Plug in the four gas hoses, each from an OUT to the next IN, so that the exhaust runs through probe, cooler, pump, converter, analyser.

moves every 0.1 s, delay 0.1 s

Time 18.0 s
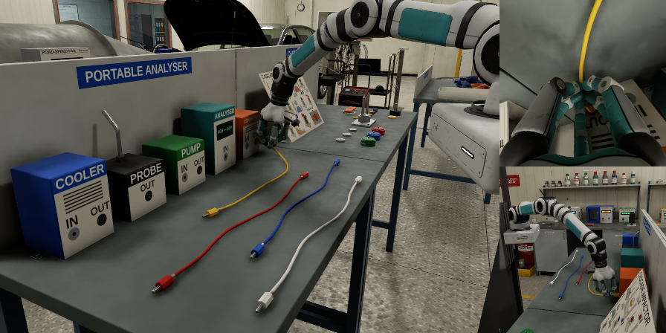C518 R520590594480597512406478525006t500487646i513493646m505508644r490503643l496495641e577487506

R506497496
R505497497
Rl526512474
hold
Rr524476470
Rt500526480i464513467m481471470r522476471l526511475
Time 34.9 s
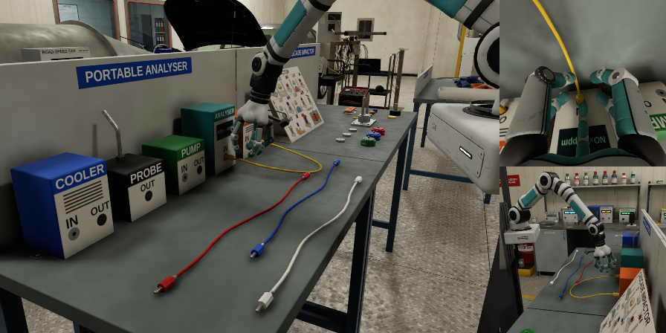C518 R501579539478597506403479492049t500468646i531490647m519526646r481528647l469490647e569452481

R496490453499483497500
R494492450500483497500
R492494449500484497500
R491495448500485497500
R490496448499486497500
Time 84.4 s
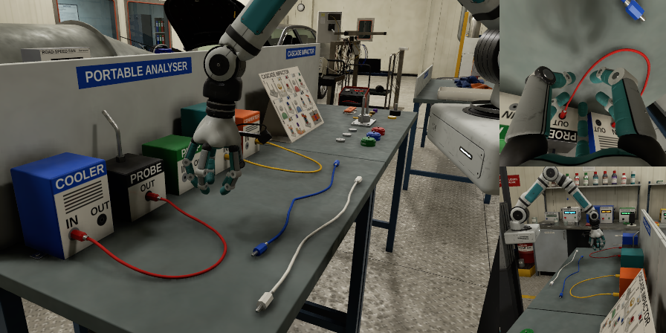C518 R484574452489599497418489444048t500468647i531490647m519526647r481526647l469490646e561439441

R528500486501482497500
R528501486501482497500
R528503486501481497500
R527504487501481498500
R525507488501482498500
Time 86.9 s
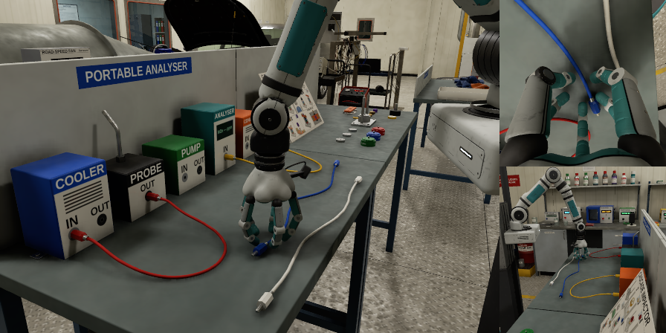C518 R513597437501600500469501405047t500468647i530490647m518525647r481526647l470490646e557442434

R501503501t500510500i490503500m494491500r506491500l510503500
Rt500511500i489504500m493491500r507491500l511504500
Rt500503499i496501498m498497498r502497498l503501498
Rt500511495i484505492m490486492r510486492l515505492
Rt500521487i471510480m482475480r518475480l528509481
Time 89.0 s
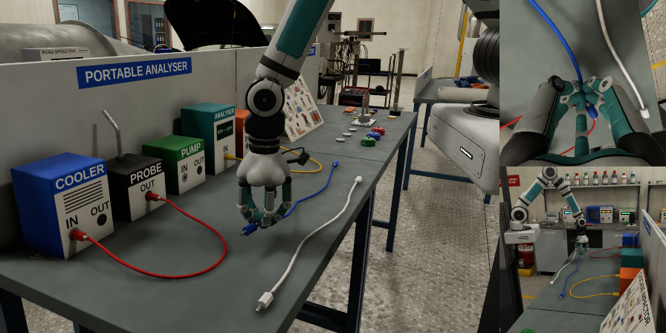C518 R508586436499600500458500409011t500485645i513495645m506511644r490508644l494497640e562437434

R475484495499517501500i483507489
R474489494499517501500
R473492494499518500500
R471494494499518501500
R471496495500518501500
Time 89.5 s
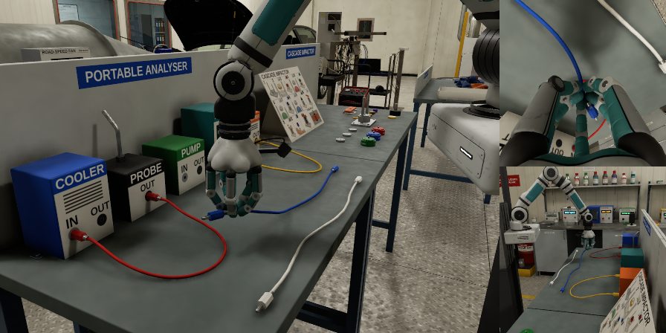C518 R494579432499600499430499428011t500485645i513495645m506511644r490508644l494497640e561438432

R471498495500517501500
R471500494499517501500
R470501494499518501500
R471501495500518501500
R472502496500517502500
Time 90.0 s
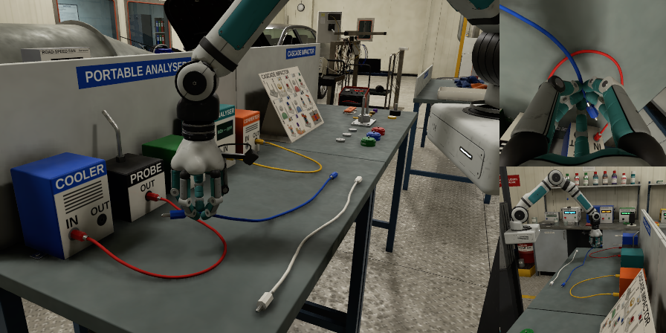C518 R477580429498600499410498456011t500485645i513495645m506511644r490508644l494497640e553446430

R473503497500517502500
R474504497500518501500
R475505498500518501500
R476505499500517501500
R479505500500517501500
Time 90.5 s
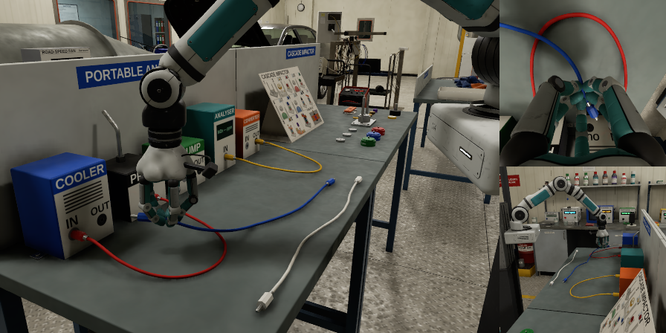C518 R460583427496600501400496491011t500485645i513495645m506511644r490508644l494497640e544458428

R481505501500518501500
R482506503500518501500
R483506504500516501500
R484506506500511502500
R486506506500505501500
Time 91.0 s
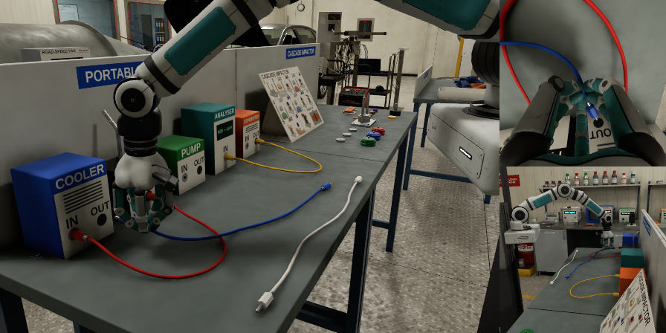C518 R450586428496600503402495519011t500485645i513495645m506511644r490508644l494497640e539467428

R490504506
R494503505
R497501503
hold
hold
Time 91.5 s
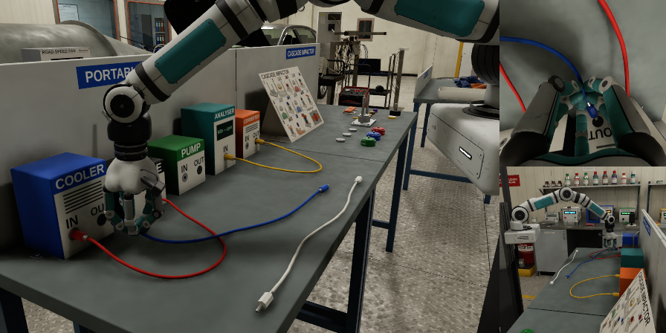C518 R446588430496600503402495522011t500485645i513495645m506511644r490508644l494497640e537473429

hold
hold
R501498501
hold
R502498501
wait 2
R496500504499502498500
R491500506498503497500
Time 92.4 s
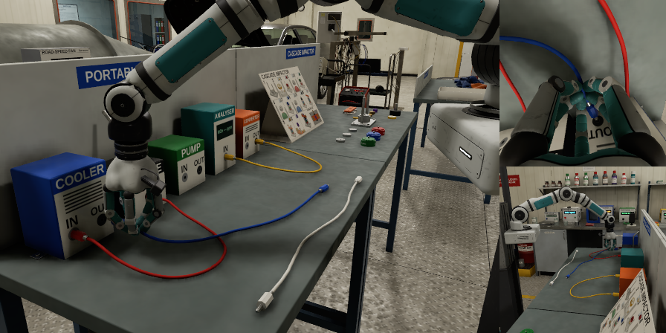C518 R446588430495600503402495522011t500485645i513495645m506511644r490508644l494497640e537473429

R492501506
R495501505
R497501504500501500500
R497501503
R497502502
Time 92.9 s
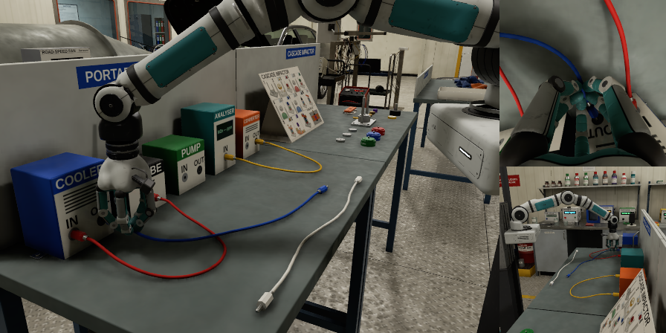C518 R442589432499600501403498525011t500485645i513495645m506511644r490508644l494497640e534480431

R498501502
R498499503
R498498503
R497497503t500513492i481507488m490484488r513487489l509504494
R497497503t500516490i477509485m487481485r515484486l513505491
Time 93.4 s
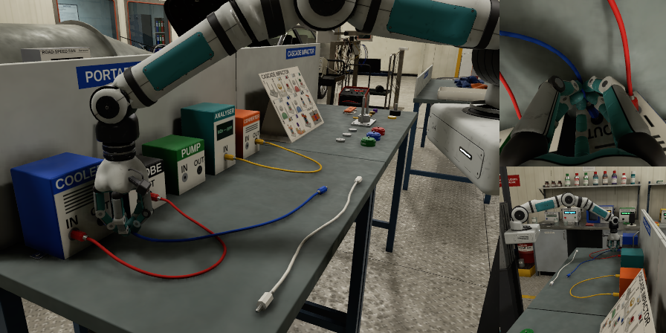C518 R440590433499600501403499525011t500485645i513495645m507511644r491508644l494497640e533483431

Rt500519487i474510480m485478481r517481482l516507487
Rt500523485i470511476m483476477r519479478l519508484
Rt500525482i467513472m481474473r521477474l522510480
Rt500527480i465514467m480472469r522475470l525511476
Ri464514467
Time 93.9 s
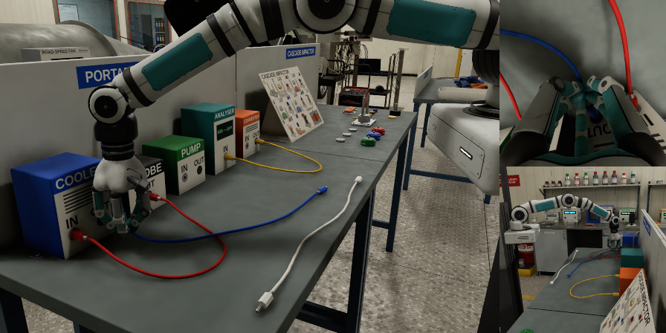C518 R440590434499600501403499525007t500487645i513494645m507509644r491506643l495496640e533484432

R498497502500500501500
R496497502502500504500
R494497503504500507500m480472470r522476471
R492496504505500509500
R491497505505500509500
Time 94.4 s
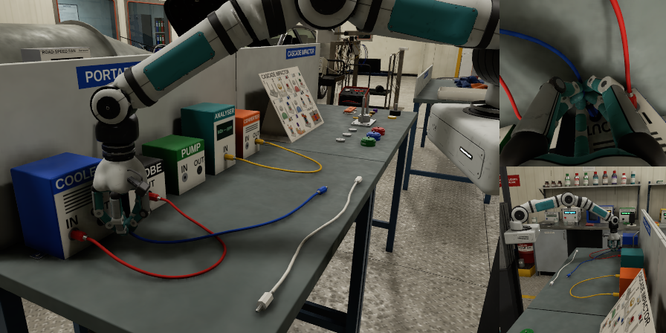C518 R439590434494600504403494525006t500488644i513494645m506508643r492505643l495496640e534482431

R491498505505500510500
R490498507505500510500r522477472
R488496508504500507500m480474471
R487495508r522478473l524513476
R487495508
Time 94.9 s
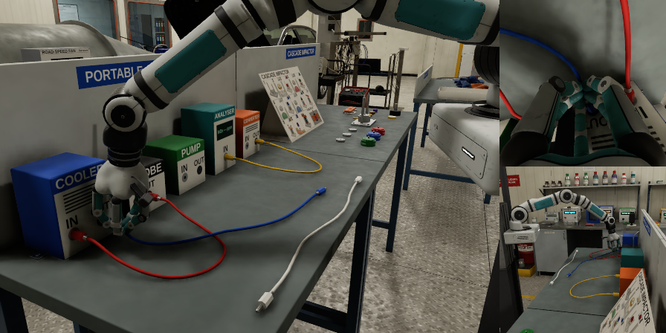C518 R437590435482598512405479523005t500486645i513493645m507506642r492503642l495494640e535477429

R490496506
R495495503
R500495501
R504496499
R507497497
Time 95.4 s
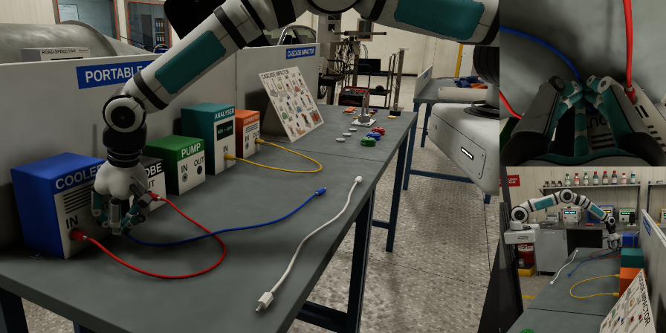C518 R436590435481597513405478523005t500486645i512493645m506506643r492503642l495494640e535476429

hold
R504497500
Rr522477472
hold
hold
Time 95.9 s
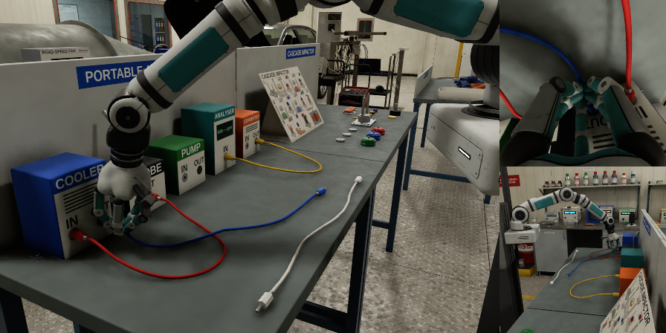C518 R437590435480597513405477523005t500488644i512494645m506508643r492505643l495496640e536474429

R502497501t500525481i465513468r521477472l524511477
R501497501t500515488i475510479m487482482r515485483l514508487
R502498501t500496498i498502495m501501497r501504497l493500500
Rt500482502i516497501m511516503r490519503l477495506
R502498501t500479503i519495502m513519504r489521504l473493507
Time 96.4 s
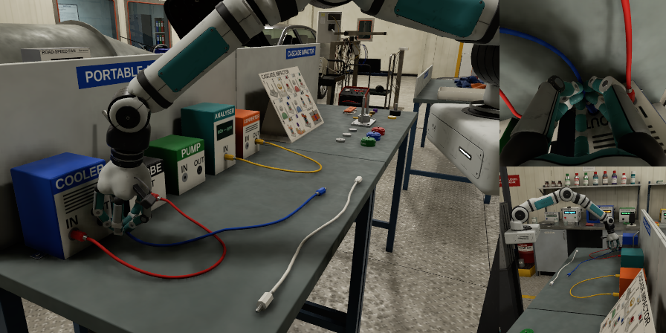C518 R438590435480597513405478523010t500486643i515495644m509509643r490507642l494496639e536474429

R503498501t500479504i518494502m511519503r490520504l477494507
Rt500491502i509497502m505508502r496509502l490497503
R503498501t500499501i502499501m501502501r499502501
R503496501t500503500i498500500m499499500
R503495501l501500500
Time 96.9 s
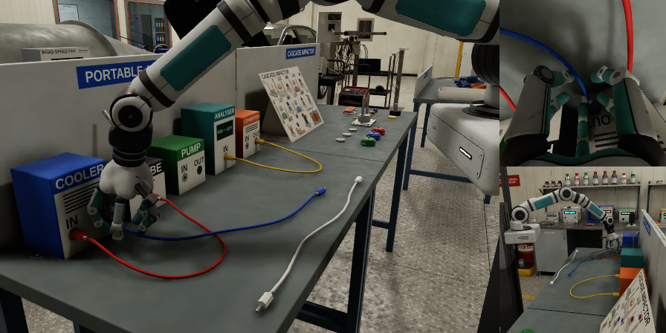C518 R439589435480597513405477523051t500466647i532490647m520527647r481527647l469490647e537473429

R503496500
R503498500
hold
hold
hold
R506489499
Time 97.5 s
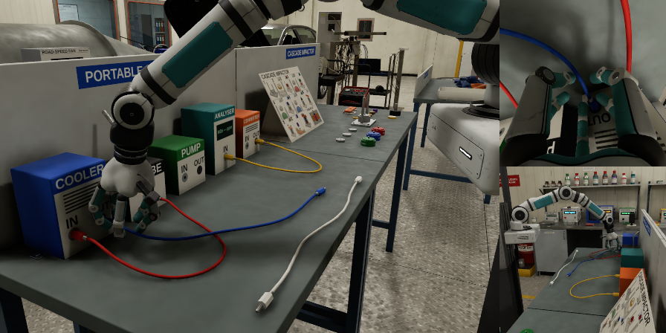C518 R439588435480597513405477523049t500468647i531490646m519526646r481526647l470490647e537471428

R511480498500501500500
R516477500499507500500
R521481503499513498500
R525485506498517498500
R529488509498518498500
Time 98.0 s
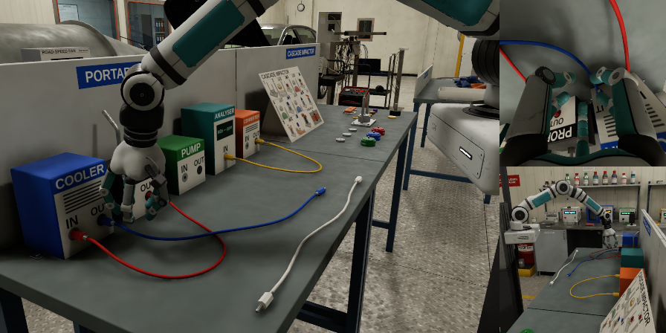C518 R447579435483597514409479536049t500468647i531490646m519526646r481526647l470490647e542462428

R534490514498518498500
R537491517498518498500
R539493520498518498500
R541494523497518498500
R544495525497518498500
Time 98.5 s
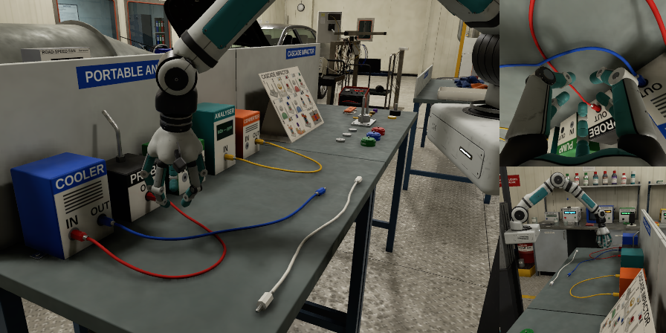C518 R466575443491598515426483565049t500468647i531490646m519526646r481526647l470490647e550450431

R546496526498517498500
R546497527498517498500
R546497527497517499500
R546498528497517499500
R545499528498517499500
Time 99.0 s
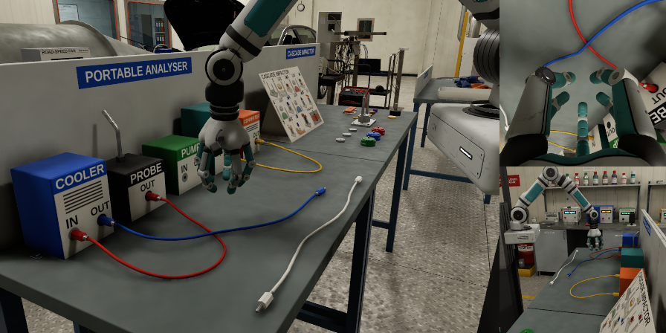C518 R491574457497599511452489587049t500468647i531490646m519526646r481526647l470490647e561438439

R545500529498516499500
R545500529497516500500
R546501528497517500500
R546502528498517500500
R545504529498517500500
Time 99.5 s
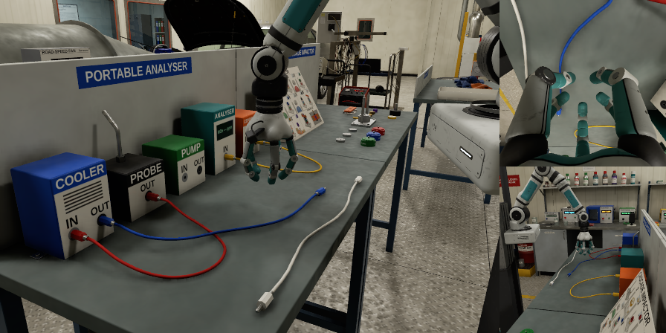C518 R516574473500600507482494598049t500468647i531490646m519526646r481526647l470490647e572431447

R544506529498517500500
R543509528498517500500
R542511526498517500500
R537514523498517501500
R530517519498515501500
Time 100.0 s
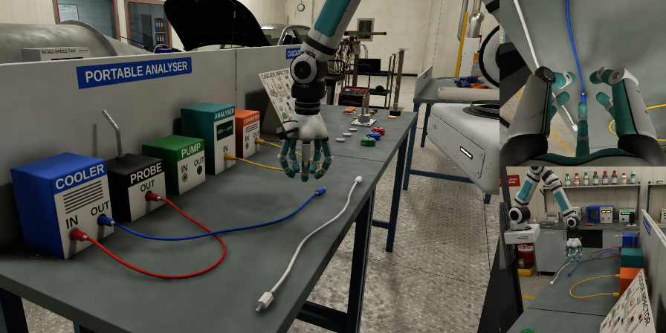C518 R539579488501600502514498599049t500468647i531490646m519526646r481526647l470490647e581429456

R520519512499510500500
R511518506500504500500
R504510502
hold
R501499500
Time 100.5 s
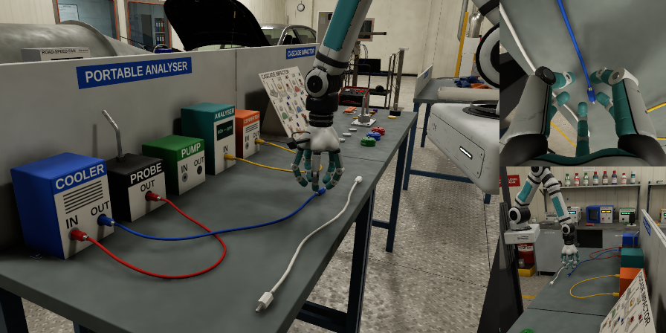C518 R546588492500600500526500596049t500468647i530490646m519526646r481526647l470490647e580433464

hold
R501500500500501500500
R500505500500503500500
R499511500500505500500
R499514500500507500500
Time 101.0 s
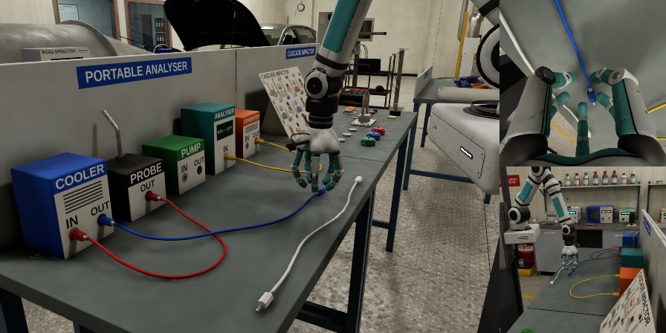C518 R546589493500600500529500596049t500468647i530490646m519526646r481526647l470490647e579434465

R500515500500507500500
R500513500
R501511500t500502500i499500500m499499500r502498500l502501500
R501508500t500506500i495502500m497496500r504495500l506502500
R501505499t500509500i492503500m495493500r505493500l509503500
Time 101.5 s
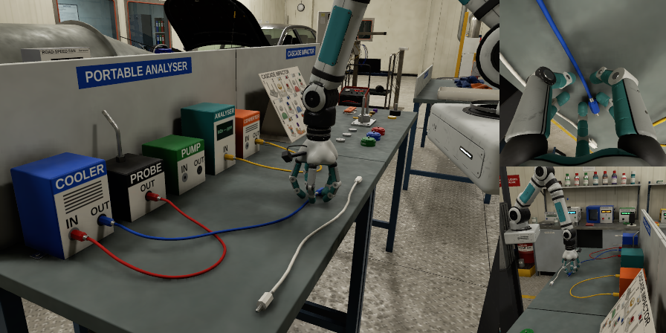C518 R546597493501600500536500593047t500469647i530490646m519526646r482526647l471490647e574439469

Rt500510500i490503500m494491500r506491500l511504500
Rt500511500i489503500m493491500r507490500l511504500
Rt500505500i495502500m496494500r504495500l506502500
Rt500505500i495502500m497495500r503495500l505502500
Rt500506497i492503496m495493496r505493496l508503496
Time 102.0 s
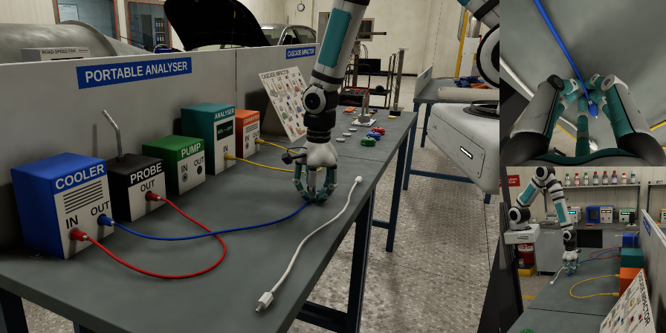C518 R545597492500600500536500593021t500482647i518494647m511516647r489515647l483494647e573440469

Rt500517491i478507487m487481487r514481486l522507486
Rt500520487i474508481m484477481r517477480l526508481
Rt500513493i483506489m490485489r512486489l512504492
Rt500505497i492504495m497493496r506495496l500501500
Rt500504498i493503496m497494497r506496497l499501501
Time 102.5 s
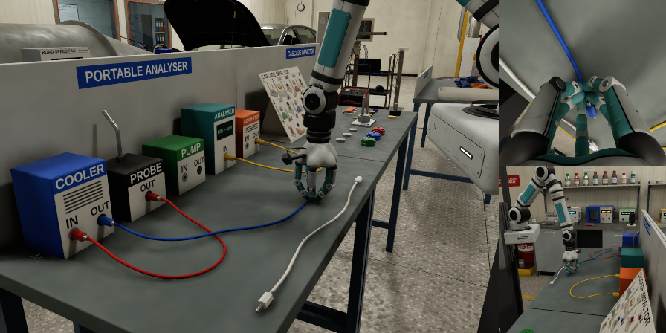C518 R545598492500600500536500593010t500487645i514495645m507512645r491509644l496498640e573440469

Rm498494497r505496497l498501501
Ri493502497m497494497r505497497l498500502
Rt500503499m498495497l498500502
Ri494502497r505498498l497500502
Ri494502497m498496498
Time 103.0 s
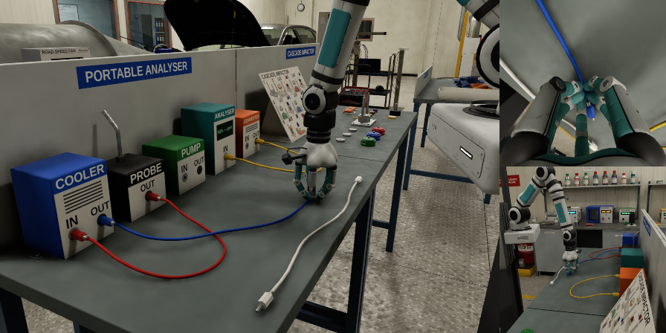C518 R545598492500600500536500593011t500487646i515495646m508513645r491508645l496498641e573440469

Rt500502499i495502498r504499499
Ri496501498m498497499l496499503
R501500499t500501499r504500499l495499503
hold
Rm499497499
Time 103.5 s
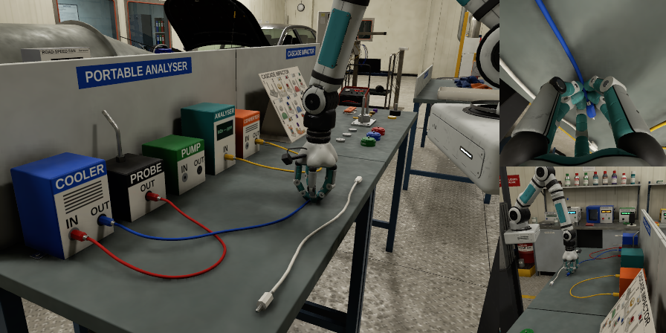C518 R545598492500600500536500593012t500487646i515495646m509513646r490509646l495498642e573440469

Rt500501500i497501499r503500499l495499503
hold
R500494500
R499483500m499498499
R496475499500496500500t500508496i487504493m493490493r509492494l504502498
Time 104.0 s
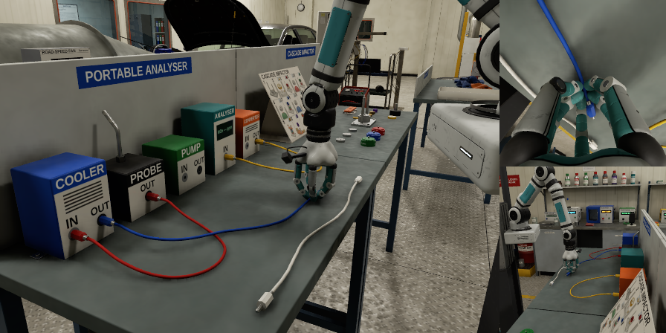C518 R545596492500600500536500593013t500486646i516495647m510513646r490509646l494498642e573439469

R491472499500489500500t500517489i475508483m485479483r517482483l516506488
R486475499500485500500t500526480i464512469m478470469r523472469l526509475
R483480499500483500500t500528479i462513466m478468467r524471467l527510474
R482485498500482500500t500527479i463513466
R480488499501482500500m479469468r523472468
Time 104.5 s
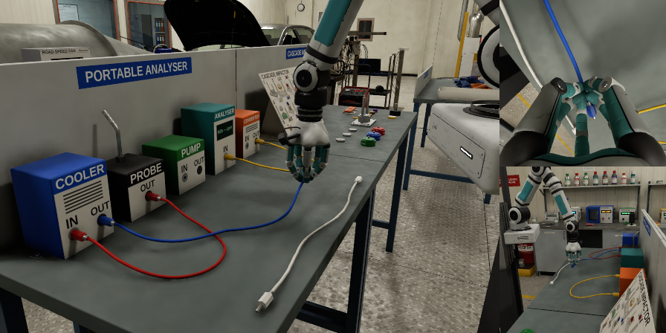C518 R538583492500600500513500599008t500489645i514495646m507512645r492507644l497498641e578432462

R479490499501482500500
R477492499500482500500
R477494498500482500500
R476496498500482500500
R476498498500481501500
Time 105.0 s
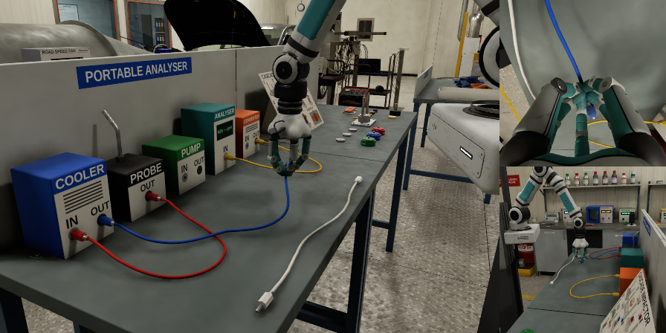C518 R526579491501600501478499598008t500489645i514495646m507512645r492507644l497498641e575433459

R476499499500482501500
R476499499500482500500
R475500500501482500500
R476501500501482501500
R476502499500482501500
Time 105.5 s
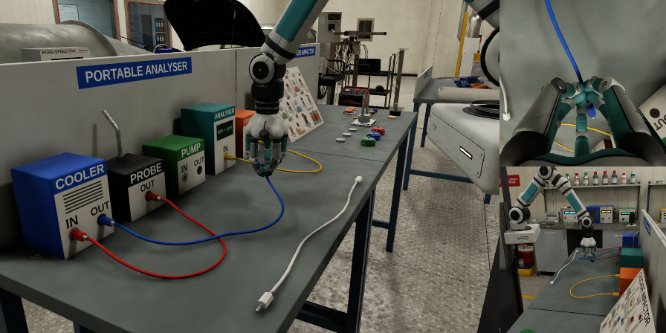C518 R511579490500600502446498584008t500489645i514495646m507512645r492507644l497498641e569437458

R477502500500482501500
R478502500501482501500
R479503500501482501500
R479503501500482500500
R481503501500482500500
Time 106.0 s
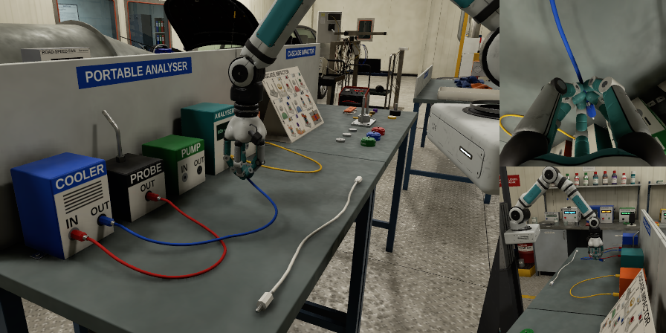C518 R499581490498600502420497560008t500489645i514495646m507512645r491507644l497498641e562443458

R482504502500482501500
R483504502500482501500
R484504503501482501500
R485504503501482501500
R486504504500482501500
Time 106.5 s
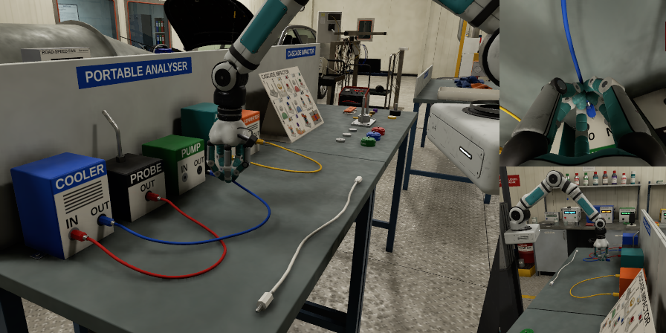C518 R488584492497600502405496530008t500489645i514495646m506512645r491507644l497498641e557449460

R487505505500486500500
R486506506500493500500
R488505506500497501500
R492503505
R496501503
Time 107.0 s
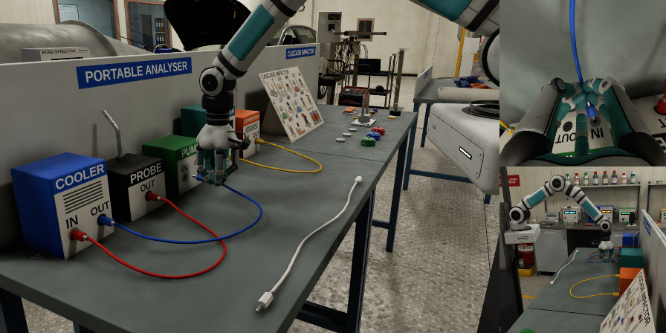C518 R481587494496600501401496512008t500489645i514495646m506512645r491507644l497498641e552456461

hold
hold
hold
hold
R496500502500500499500
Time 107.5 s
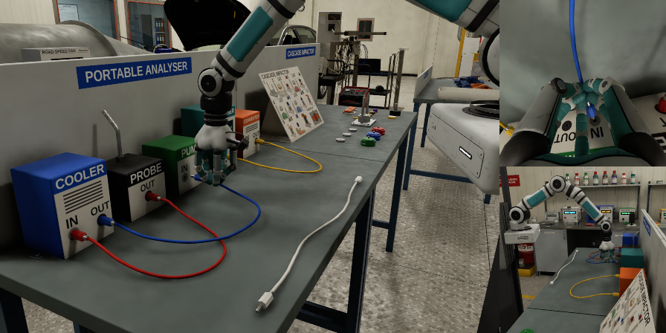C518 R480587495496600501401496512008t500489645i514495646m506512645r491507644l497498641e552457462

R492501504500501499500
R492502504
R494502504
R496502503
R497501502
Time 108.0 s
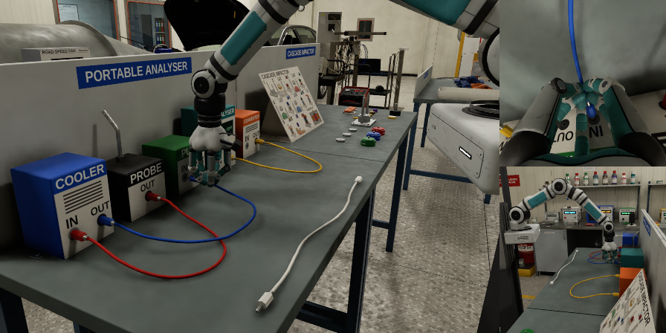C518 R476589497497600501401497513008t500489645i514495646m506512645r491507644l497498641e550461463

R497501502
R497501502
R498500502
R497498502
R497497502
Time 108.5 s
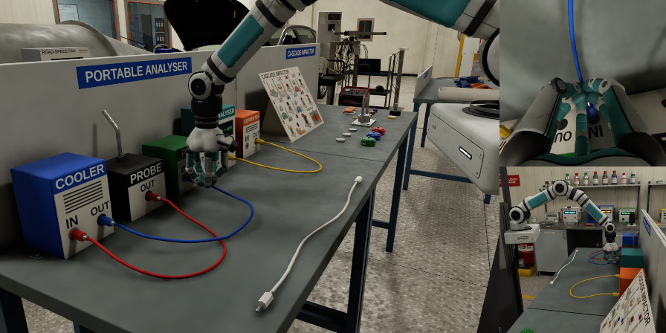C518 R474590498497600501401497513008t500489645i514495646m506512645r491507644l497498641e548463463

R497498501
Rl526510474
hold
hold
R496498503502500504500
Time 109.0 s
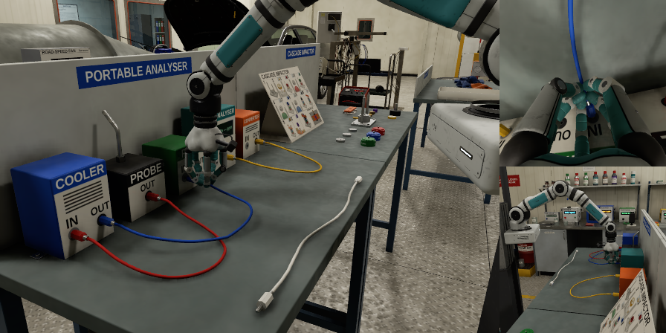C518 R474589498497600501401497513008t500489645i514495646m507512645r491507644l498498641e548464463

R494498504504500507500
R493498505504500508500
R492498505504500509500
R491498506505500509500
R489497506505500509500
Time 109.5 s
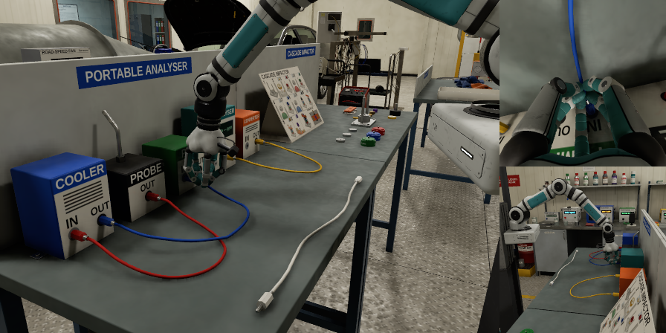C518 R472590499486599507402485513007t500488645i514494646m506510644r491505644l498497641e549461463

R487496507503500507500
R488496507
R488496507
R489496506
R494497504r523476470
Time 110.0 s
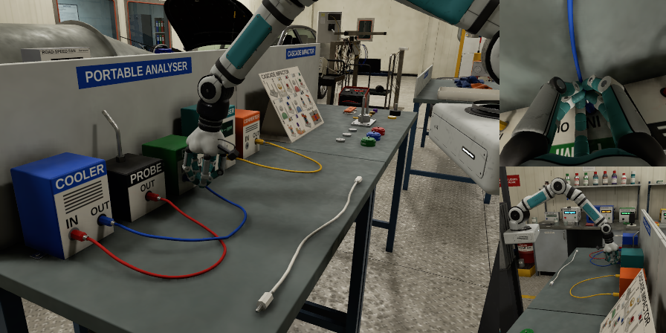C518 R470590500481598510403480512006t500487646i514492646m507509644r491504643l498496641e550460462

R499497501
R503498499
R505498498m480472469
R505498499
Rr524475469
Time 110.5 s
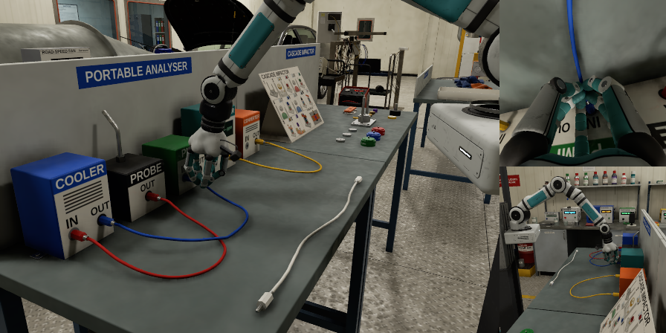C518 R471590499479597510403478512007t500488645i514494646m506510644r491505644l498497641e551458462

hold
Rr524474468
Rt500526480i463513467m480471469r523474469l525511474
Rt500516487i473510478m486479480r517483480l515507485
R502499501t500496498i496503494m500499496r502503496l492499500
Rt500482501i514497500m511513501r491518501l474493505
Rt500479503i517495501m513516502r489520503l470492507
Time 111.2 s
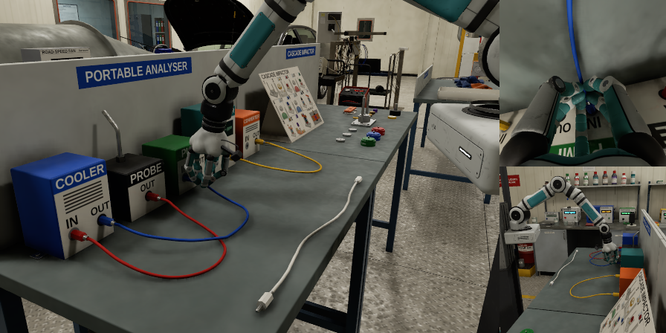C518 R472590499479597510403478512011t500487643i515495645m508512644r490508643l496498639e551457462

Rt500478504i518494503m512516503r489521504l473492508
Rt500491502i509497502m505508502r495510502l489497503
R501499500t500499500i502499501m501502501r499505501l498499501
R501499500t500503500i499500500m499499500l501500500
R502499500
